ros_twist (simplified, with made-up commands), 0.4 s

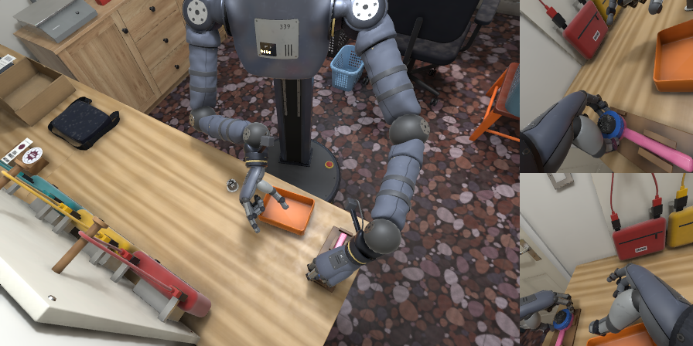R 569 61 140, 50 65 -58, 80 -61 0, 57, tips 15 -2 124, 15 96 126, 6 44 74, -10 40 66, -22 39 60. L 650 226 42, 0 0 -100, -51 86 0, 47, tips 15 -16 124, 24 -79 125, 5 -79 125, -9 -40 63, -21 -39 56. Base. Camera 866 192 871, -49 -22 -84, -23 97 -12

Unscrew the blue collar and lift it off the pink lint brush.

right_twist: {linear: {x: 0.000, y: 0.000, z: 0.000}, angular: {x: 0.00, y: 0.00, z: 0.00}}
right_gripper: {position: 0.057}
right_thumb: {thumb_x: 0.000, thumb_y: 0.000, thumb_z: 0.000}
right_index: {index_x: 0.000, index_y: 0.000, index_z: 0.000}
right_middle: {middle_x: 0.000, middle_y: 0.000, middle_z: 0.000}
right_ring: {ring_x: 0.000, ring_y: 0.000, ring_z: 0.000}
right_little: {little_x: 0.000, little_y: 0.000, little_z: 0.000}
left_twist: {linear: {x: 0.000, y: 0.000, z: 0.002}, angular: {x: -0.01, y: 0.00, z: 1.74}}
left_gripper: {position: 0.032}
left_thumb: {thumb_x: -0.004, thumb_y: 0.037, thumb_z: 0.017}
left_index: {index_x: 0.003, index_y: -0.014, index_z: 0.004}
left_middle: {middle_x: 0.002, middle_y: -0.014, middle_z: 0.007}
left_ring: {ring_x: -0.002, ring_y: 0.000, ring_z: -0.007}
left_little: {little_x: -0.001, little_y: -0.001, little_z: -0.005}
cmd_vel: {linear: {x: 0.000, y: 0.000}, angular: {z: 0.000}}
